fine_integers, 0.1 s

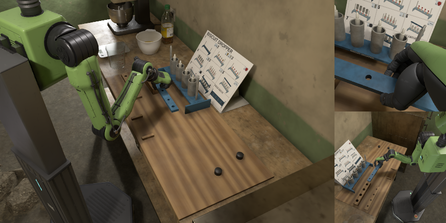R 465 -183 171, 17 28 -94, 85 -53 0, 29, tips 15 26 124, 24 69 125, 7 70 125, -10 42 56. Base. Camera -378 -855 969, 60 45 -66, 60 -80 0
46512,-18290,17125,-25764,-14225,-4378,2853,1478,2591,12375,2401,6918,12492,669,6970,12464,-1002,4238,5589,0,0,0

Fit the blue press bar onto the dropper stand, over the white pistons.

51071,-18169,19584,-25771,-14247,-4405,1397,1711,4741,11681,2258,5752,12194,607,5933,12081,-1000,4247,5577,2,0,-3
